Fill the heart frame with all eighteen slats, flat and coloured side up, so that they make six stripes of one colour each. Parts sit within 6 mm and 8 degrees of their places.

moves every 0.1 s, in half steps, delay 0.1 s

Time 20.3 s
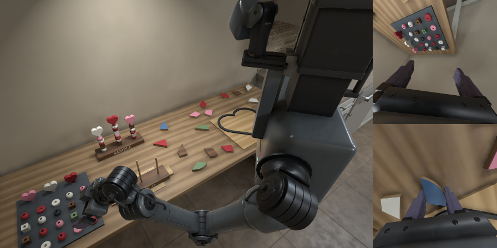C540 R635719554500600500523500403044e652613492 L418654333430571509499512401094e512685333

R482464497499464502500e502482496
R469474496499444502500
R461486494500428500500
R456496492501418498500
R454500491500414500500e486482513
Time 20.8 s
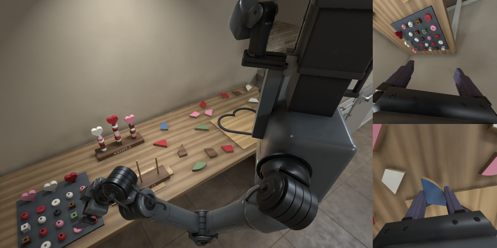C540 R629710553500600500561500421044e652606492 L418654333430571509499512401094e512685333

R456502492500412500500e483484514
R455502494500412500500e480486517
R454500491500412500500e480486516
R454498491500412500500e481482514
R456500492500416500500e478486517
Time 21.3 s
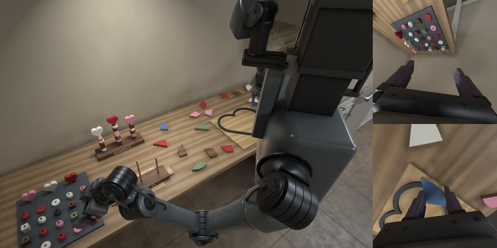C540 R616711551500600500600500493044e647601496 L418654333430571509499512401094e512684333

R463504495500428500500e480494516
R470508494500442500500
R482508497499464502500
R492508499499482502500
hold
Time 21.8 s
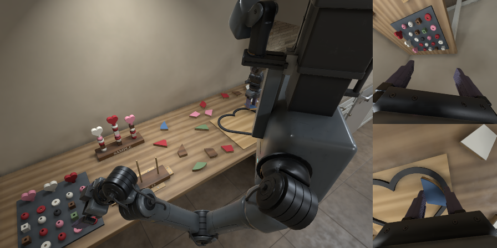C540 R607712549500600500586500551044e642599500 L418654333430571509499512401094e512684333

hold
hold
R498504499501498498500
R498506499501496498500
R498508499500496500500
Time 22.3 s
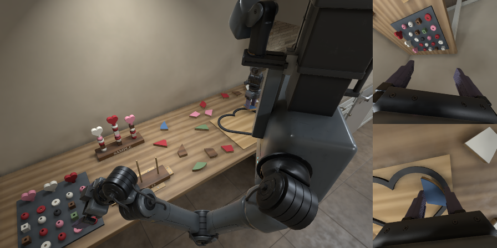C540 R607713549500600500584500554044e641599500 L418654333430571509499512401094e512684333

R500508500
R500514500
R500522500
R500524500
R500520500
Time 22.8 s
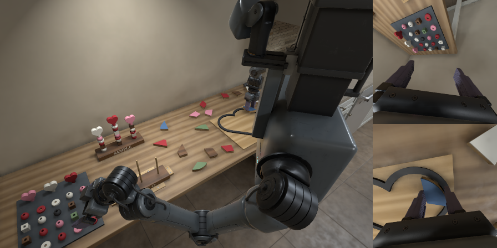C540 R607717549500600500583500556044e640600501 L418654333430571509499512401094e512684333

R502514501
R503506503
hold
hold
R500500500500500500511
hold
